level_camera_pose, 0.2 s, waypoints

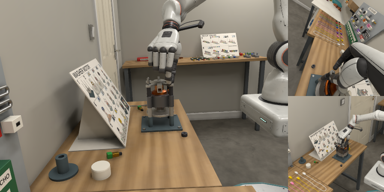R 89 171 830, -4 100 -4, -35 -5 -93, 7, tips 21 46 177, 22 86 178, 9 62 106, -14 57 94, -31 56 84. Base. Camera 1165, -2 27 96, 100 6 0
R522543458496600496465495407007t500500500i500500500m500500500r500500500l500500500 B500500500

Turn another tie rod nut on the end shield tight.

R522543458496600496465495407000t500506500i500497501l501500500
